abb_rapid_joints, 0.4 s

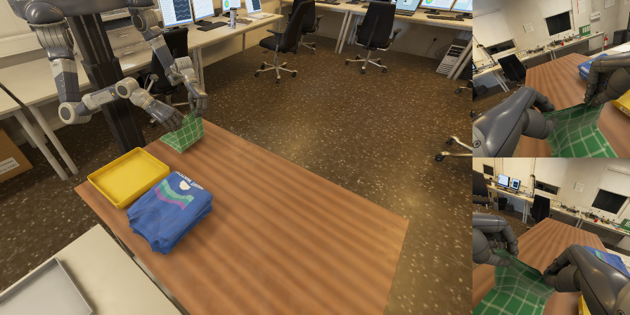R joints 29 35 -55 93 22 -59 38, 590 -52 949, 19 39 -90, 98 1 21, 0, tips 15 39 126, 22 50 126, 4 50 126, -12 45 121, -28 49 109. L joints 15 27 -34 95 15 -63 30, 584 49 948, 20 -39 -90, -98 -1 -21, 0, tips 16 -42 122, 22 -56 125, 4 -56 124, -13 -52 122, -28 -54 109. Torso joints 608. Base. Camera 1293 -529 1514, -46 57 -68, 77 64 1
T_ROB_R: MoveAbsJ [28.9,35.2,-54.6,93.2,21.7,-58.8,38.1], vmax, fine, tool0;
T_ROB_R: g_MoveTo 0.0;
T_ROB_R: Set_thumb [14.8,39.0,125.7];
T_ROB_R: Set_index [22.2,50.4,125.6];
T_ROB_R: Set_middle [4.1,50.3,126.1];
T_ROB_R: Set_ring [-12.3,44.9,121.1];
T_ROB_R: Set_little [-27.8,49.2,108.7];
T_ROB_L: MoveAbsJ [15.0,27.3,-34.5,94.8,14.8,-62.9,30.4], vmax, fine, tool0;
T_ROB_L: g_MoveTo 0.0;
T_ROB_L: Set_thumb [16.1,-41.6,122.4];
T_ROB_L: Set_index [21.6,-55.7,124.9];
T_ROB_L: Set_middle [4.0,-55.8,123.8];
T_ROB_L: Set_ring [-12.7,-52.3,122.0];
T_ROB_L: Set_little [-27.6,-53.9,109.5];
Set_torso [607.7];
Set_base [0.0,0.0,0.0];

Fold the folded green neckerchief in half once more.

T_ROB_R: MoveAbsJ [33.2,26.4,-57.3,97.9,14.8,-52.6,35.1], vmax, fine, tool0;
T_ROB_R: Set_thumb [17.2,62.3,116.9];
T_ROB_R: Set_index [20.2,39.8,121.1];
T_ROB_R: Set_middle [4.7,44.1,123.3];
T_ROB_R: Set_ring [-12.2,44.7,121.0];
T_ROB_L: MoveAbsJ [17.3,18.8,-35.5,99.2,10.8,-54.9,26.9], vmax, fine, tool0;
T_ROB_L: Set_thumb [16.7,-52.3,118.3];
T_ROB_L: Set_index [20.7,-47.5,121.7];
T_ROB_L: Set_middle [4.1,-54.4,123.0];
T_ROB_L: Set_ring [-12.7,-52.1,122.0];
T_ROB_L: Set_little [-27.4,-54.7,109.5];
